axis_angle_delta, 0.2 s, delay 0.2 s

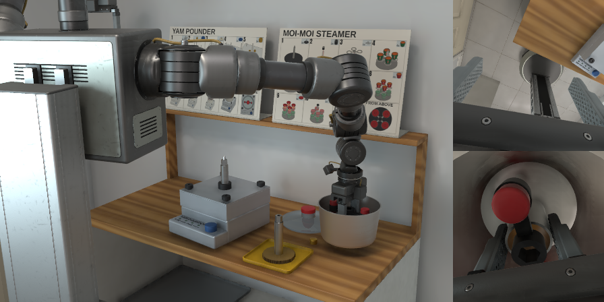R 486 -540 84, 0 0 -100, 93 -36 0, 49. L 560 295 590, 0 0 -100, 0 -100 0, 110. Camera -965 -808 703, 88 39 -27, 39 -92 -3

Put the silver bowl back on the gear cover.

right position: 0.6 7.0 6.2; rotation: 0.09 -0.07 0.99 0.5; gripper: 3.9
left position: -0.1 0.1 0.0; rotation: -0.70 -0.46 0.55 0.1
